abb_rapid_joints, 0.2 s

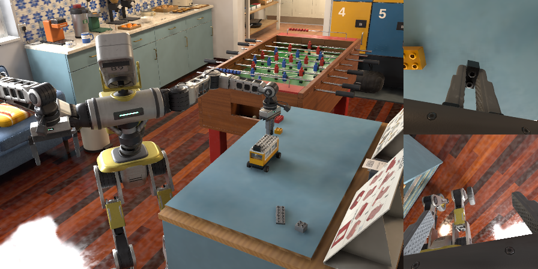R joints -20 133 40 103 -48 92 -144, 376 -273 1142, 0 0 -100, 0 -100 0, 110. L joints 92 135 -97 90 -92 84 -18, 48 662 883, 0 0 -100, 44 -90 0, 14. Torso joints 376. Base. Camera 1565 -187 1743, -85 28 -45, 34 94 -5
T_ROB_R: MoveAbsJ [-19.7,133.1,40.2,102.7,-48.0,92.3,-143.7], vmax, fine, tool0;
T_ROB_R: g_MoveTo 110.0;
T_ROB_L: MoveAbsJ [92.5,134.5,-97.2,90.2,-91.7,84.4,-17.8], vmax, fine, tool0;
T_ROB_L: g_MoveTo 14.5;
Set_torso [376.4];
Set_base [0.0,0.0,0.0];

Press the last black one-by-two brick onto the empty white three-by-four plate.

T_ROB_R: MoveAbsJ [-19.7,133.1,40.2,102.8,-48.1,92.2,-143.7], vmax, fine, tool0;
T_ROB_L: MoveAbsJ [89.9,132.4,-90.3,95.6,-89.9,89.3,-7.5], vmax, fine, tool0;
T_ROB_L: g_MoveTo 0.5;
